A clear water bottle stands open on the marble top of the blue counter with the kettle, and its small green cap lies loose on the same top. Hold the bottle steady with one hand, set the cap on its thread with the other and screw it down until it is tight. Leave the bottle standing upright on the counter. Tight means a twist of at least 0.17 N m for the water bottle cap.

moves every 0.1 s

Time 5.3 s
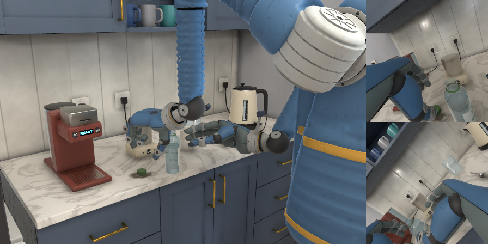C516 R507605555402514486486500599086t527519698i537630700m507631699r478632694e641544590 L464609540477591534580537454068t527472698i542378700m511378699r482435607e509456482

R480513494 L489516509485500491500t500498500i500501500m500501500r500500499
R477514494 L486520511482500489500t501488498i499505499m500505499r500500496
R477514495 L487522512481500488500t500501500i500501500m501500500r500501500
R479511495 L488522511483500489500t500490498i500508499m500506499r500500499
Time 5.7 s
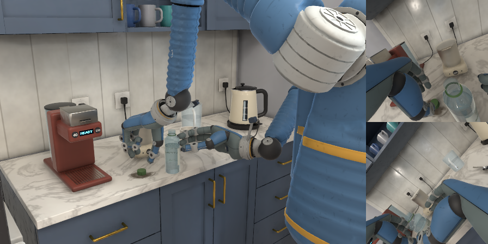C516 R499610553402514486486500599086t527519698i537630700m507631699r478632694e634548587 L459618543491599514584516448047t527459697i541388699m511386699r482436604e512455483

R480509495 L491522510486500491500t499503501i501501501m500502501r500500502
R482505496 L495522507491500495500t500492499i500503500m500504500r500499499
R483504497 L499522504495500498500t499504501i500498500m500500501r500500502
R486502498 L501521501m500499500r500500501
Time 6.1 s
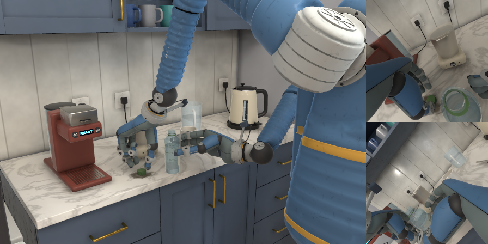C516 R492613552402513486486500599086t527519698i537630700m507631699r478632694e629550583 L457627545501600500585499447041t527457697i542390699m511389699r482435605e516462489

R489501497 L501518499i500498500
R493500498 L501513499
R496500498 L501507499t500501500
L501503499
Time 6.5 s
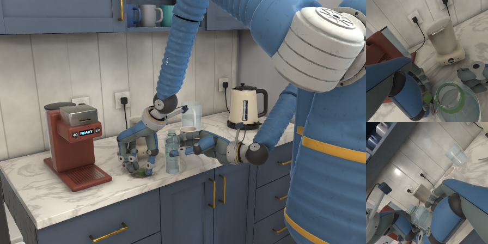C516 R489614551402514486486500599086t527519698i537630700m507631699r478632694e626550582 L457631545500600500585500447048t526462698i542389699m511388699r482436606e516466491

Lt501500500
hold
hold
R502498499t500505500i500495500m500495500r500495500 L504501498t501495500i500504500m500504500
R503498498 L506500497
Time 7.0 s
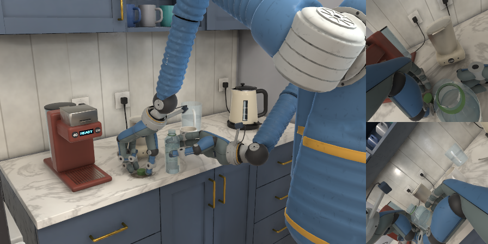C516 R489614551402514486486500599084t527520698i537629700m507630699r478631694e626551582 L457631545501600500585500447048t526462698i542389699m511389699r482436606e515466491

Rt500505500i500495500m500495500r500495500 Li500504500m500504500
R503498498t500504500i500495500m500495500r500495500 Lt501496500i500504500m500504500
Ri500495500m500495500r500495500 L502500499t501497500i500504500m500504500
Rt500503500i500495500m500495500r500495500 Lt501497500i500504500m500504500
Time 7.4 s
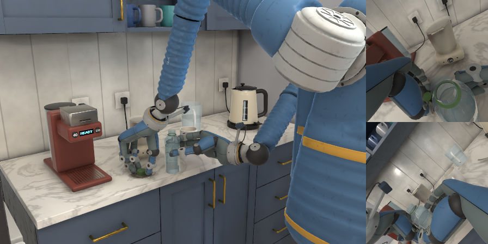C516 R489614551402514486486500599071t527526698i537622700m507623699r478624694e626550582 L458631545500600500585500447037t525458698i542395699m511395699r482436606e516465491

Rt500503500i500495500m500495500r500495500 Lt501496500i500504500m500505500
Rt500504500i500495500m500495500r500495500 Lt501496500i500504500m500504500
Rt500504500i500495500m500495500r500495500 Lt501495500i500504500m500505500
Rt500504500i500495500m500495500r500495500 Lt501495500i500504500m500505500
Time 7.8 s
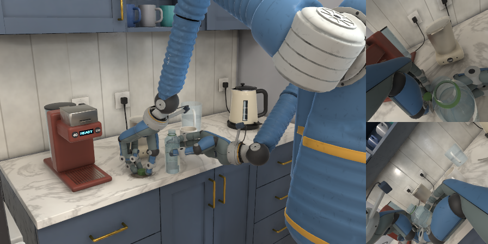C516 R489614551402514486486500599062t527529698i537617700m507617699r478619694e626550582 L458631545501600500585499447031t525456698i542399699m511399699r482436606e516465491

Rt499504500i500495500m500495500r500495500 Lt501494500i500504500m500505500
Rt499504500i500495500m500495500r500495500 Lt501498500i500504500m500499500
Rt499500500i500495500m500495500r500495500 Li500504500
Rt500501500i500499500m499500500r500494500 Lt501494499i500501500m500502499
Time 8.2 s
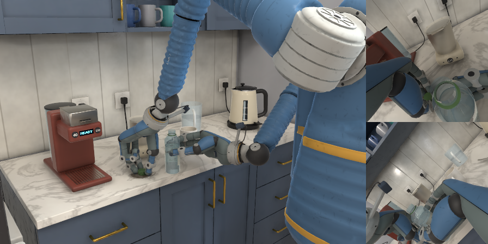C516 R489614551402514486486500599054t526532698i537611700m507611700r478611694e626550582 L458631545501600500585499447027t525455699i542404700m511401700r482436606e516465491

Rt501508499i500496499m500499499 Lt502486497i499503499m500507498r500500497
Rt501517497i500493498m500498499r500498499 Lt503478495i499506498m500510497r500500495
Rt501521496i500490497m500495498r500497499 L501496499500499501500t503477494i498508497m499510497r500500495
L501489499500496501500i499509497r500500495
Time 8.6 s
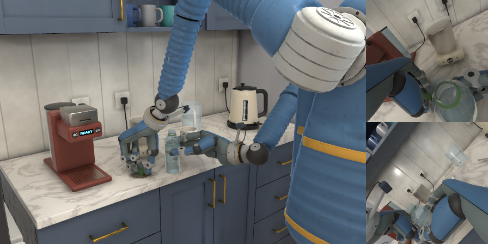C516 R489614551402514486486500599051t527534698i537611700m507611699r478610694e626550582 L458631545500600500585500447023t526452698i542404700m511403700r482435602e517465491

Rt501520497i500489498m500494499r500497499 L501477499500492501500m499510496r500500495
L501464499500488500500t501480495i498510497r500499495e550490513
L501457499500485500500i498510497r500499496e562490515
L501461499500487501500r500499496e554494513
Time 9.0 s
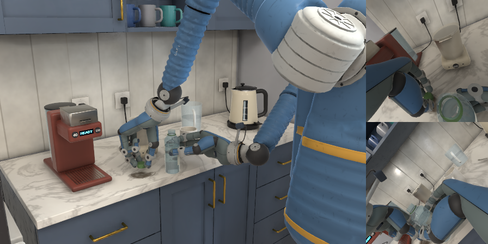C516 R489614551402514486486500599051t527534698i537611700m507611699r478610694e626551582 L458624545500600500590500456023t526452698i542404700m510403700r482435596e529460493

L501471500500490501500m500510496r500499496e539498509
L501480499499493500500e524501506
L501484498499494500500r500498497e514501503
L501484498499494500500
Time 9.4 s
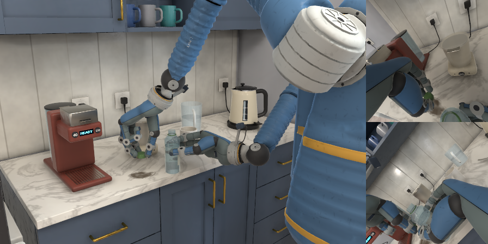C516 R489614551402514486486500599051t527534698i537611700m507611700r478610693e626551582 L458613546500600501595500468022t526451698i542404700m511403700r482433591e537456493

L502484496500494500500
R501499499 L502485496500494500500
L502482496500492500500
L503473498500487500500e450478471
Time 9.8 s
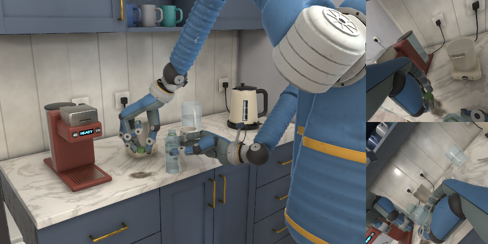C516 R490614551402514486486500599051t527534698i537611700m507611700r478610693e626551582 L458608545499600501597501476022t526451698i542404700m511403700r482432590e538452491

L505463499499482500500e440475463
L507457499499478499500e444477464
Rt499519496i500488497r500498500 L508455499500477498500
L508456500500476497500
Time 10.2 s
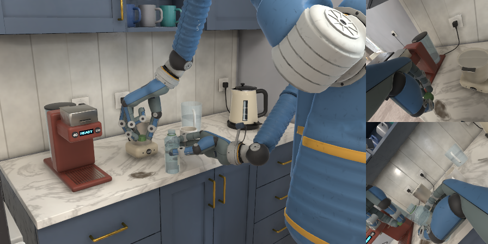C516 R489614551402514486486500599051t527534698i537611700m507611700r478610693e626550582 L459597545497600500600503496022t526451698i542404700m511403700r482432590e527443481

L511461501500477497500
L517468502500476498500
L523477503500477498500
L530486504500476498500t500480495r500499500
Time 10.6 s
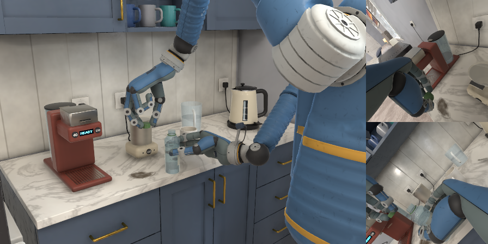C516 R489614551402514486486500599051t527534698i537610700m507611700r478610694e626550582 L463585546499600501597501525022t526451698i542404700m511403700r482432590e526440478

L534493505499477499500e494520514
L536496505499476499500e489524515
L535497505499477499500e482527514
L534497505500477499500e479528513
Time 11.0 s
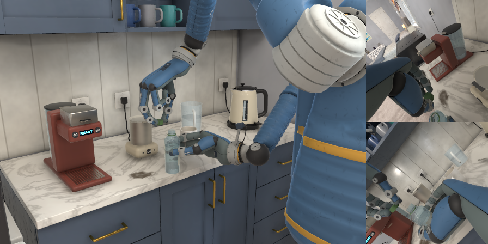C516 R489614551402514486486500599051t527534698i537610700m507611700r478610694e626550582 L476582548499600500584501554023t526452698i542404700m511403700r482431590e526445482

L532498505500478499500e478529512
L526501503500480499500e477530512
L519503502500484498500e477529510
L510505500501489498500e481524508
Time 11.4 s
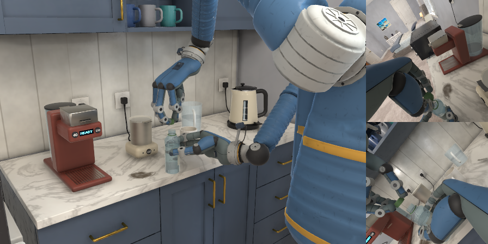C516 R489614551402514486486500599051t527534698i537610700m507611700r478610694e626550582 L486583549498600499569501573023t526452698i542404700m511403700r482431590e521452485

L504504499501494498500e486518505
L500502499501497499500
hold
L500498499
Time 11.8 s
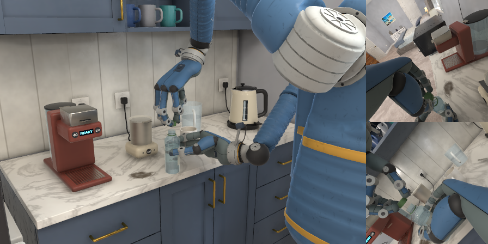C516 R489614551402514486486500599051t527534698i537610700m507611700r478610694e626551582 L487584550500600500564500577023t525452698i542404700m511403700r482431590e518454486

hold
hold
L501502499
L501506499
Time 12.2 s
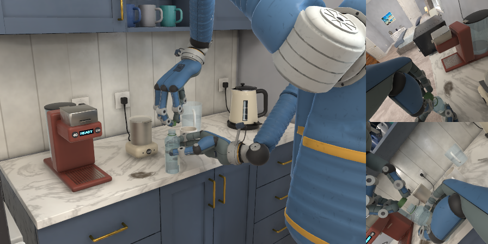C516 R489614551402514486486500599051t527534698i537610700m507611700r478610694e626551582 L487584550500600500564500577023t525452698i542404700m511403700r482431590e518454485

L500509500
L499510500
L499508500
L500506500
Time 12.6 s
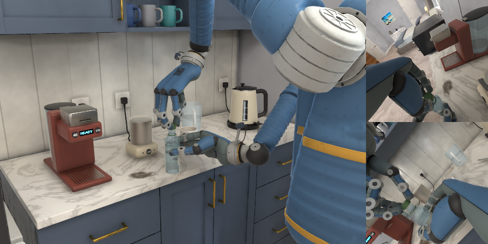C516 R489614551402514486486500599051t527534698i537610700m507611700r478610694e626551582 L487588550500600500564500577023t525452698i542404700m511403700r482431590e517457487

L500503498
L500500496
L501499495
L502498495
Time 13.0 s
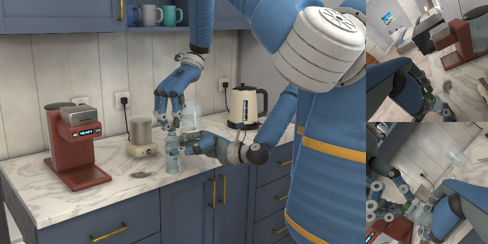C516 R489614551402514486486500599051t527534698i537610700m507610700r478610694e626551582 L486589549500600500564500577022t525452698i542404700m511403700r482431590e517457487

L504499497
L504499499
L504499502
L502499503
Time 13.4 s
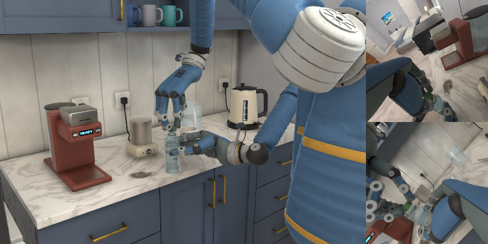C516 R489614551402514486486500599051t527534698i537610700m507610700r478610694e626551582 L487589549500600500564500577023t525452698i542404700m511403700r482431590e518457487

L499499503
L497499501
Rt499520496i499489498r501497499 L498500499
L499501496
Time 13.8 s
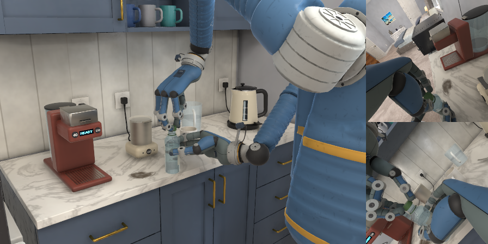C516 R489614551402514486486500599051t527534698i537610700m507611700r478610694e626551582 L487589550500600500564500577023t525452698i542404700m511403700r482431590e517458487

L501500496
L501499497
hold
hold
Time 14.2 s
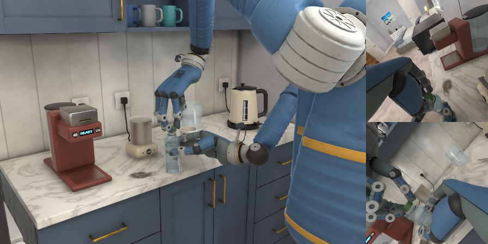C516 R489614551402514486486500599051t527534698i537610700m507611700r479610694e626551582 L487590550500600500564500577023t525452698i542404700m511403700r482431590e517457487

hold
L500501499
L501502499
L501503499
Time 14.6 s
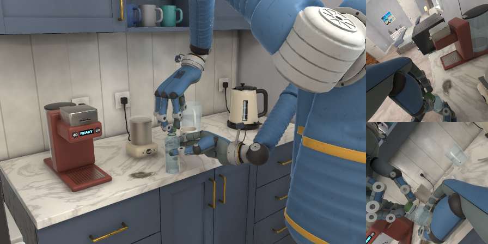C516 R489614551402514486486500599051t527534698i537610700m507611700r479610694e626551582 L487590550500600500564500577023t525452698i542404700m511403700r482431590e517458487

L501503499500503500500
L500502499500519500500
L500500499500537500500e503480489
L500499498500550500500
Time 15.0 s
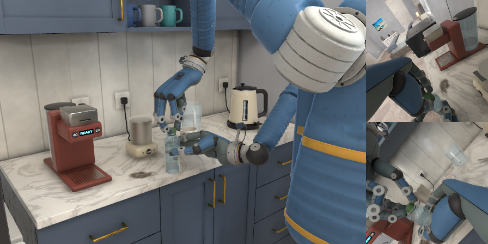C516 R489614551402514486486500599051t527534698i536611700m507611700r479609693e626551582 L487592550500600500577500563022t525452698i542404700m511403700r482431590e518455485

L501499498500554501500
L501499498500555501500e495470474
L501499499500556500500
L501499499500556500500
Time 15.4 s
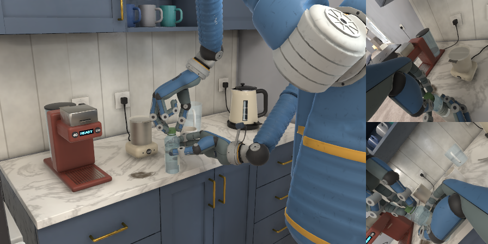C516 R489614551402514487486500599051t527534698i536611700m507611700r479610693e626551582 L487592550500600500600500502022t525452698i542404700m511403700r482431590e517442476

L502499498500555500500
L502499498501554500500
L503499497501553500500
L502499497501554500500
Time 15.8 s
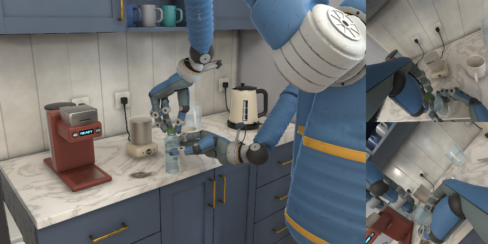C516 R489614551402514487487500599051t527535698i536611700m507611700r479610693e626550582 L487592550500600499584500446022t525452698i542404700m511403700r482431590e508436463

L502499497501554500500
Rt498519496m501494498r500498500 L501499498501555499500
L501499498501555499500
L501499498501555499500
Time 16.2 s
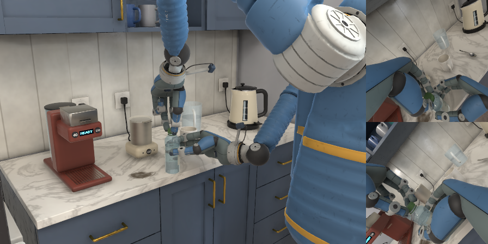C516 R490614551402514487487500599051t527535698i536611700m507611700r478610694e626550582 L488592550499600499525499403022t525452698i542404700m511403700r482431590e492438451

L501499498502555499500
R500499499 L501499498502555499500e465535495
L500499498501555499500
L500499498501555499500
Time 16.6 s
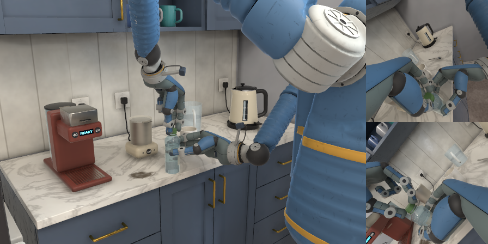C516 R490614551402514487487500599051t527534698i537611700m507611700r478610694e626550582 L488592550499600499459499409022t525452698i542404700m511403700r482431590e482447447

L501499499501554499500
L501499499500554499500
L501499499500554499500
L501499499499555500500e507552552
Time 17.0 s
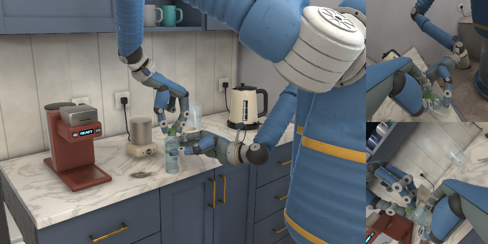C516 R489614551402514487487500599051t526534698i537610700m507611699r478610694e626550582 L487592549500600501411500454022t525452699i542404700m511403700r482431590e477461455

L501499500499555500500
L502499500499555500500
L502499500499555501500
L502499500499555501500
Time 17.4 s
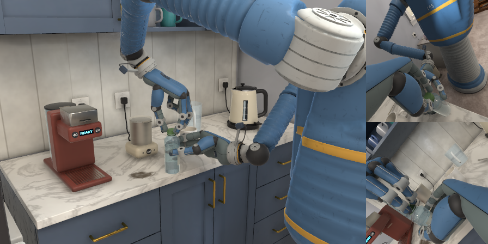C516 R489614551402514487486500599051t526534698i537610700m507611700r478610694e626550582 L487592549501600502402501519022t525452698i542404700m511403700r482431590e482475471

L503499500499554502500
L503499500498547502500
L503499500498539502500
L502499500498532502500
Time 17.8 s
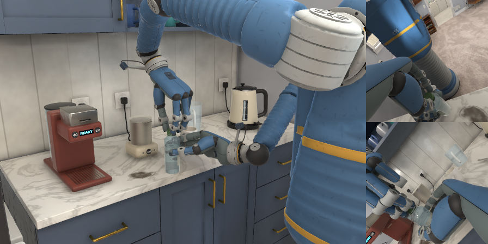C516 R489614551402514487487500599051t526534698i537610700m507610699r478610694e626551582 L487592549501600501425500566022t528452699i542403700m511404699r482431590e492482483

L502499500499530502500
L501499499499529502500t496480494i498511496
L501499499500528501500
L501499499499521501500t493480494i498512496
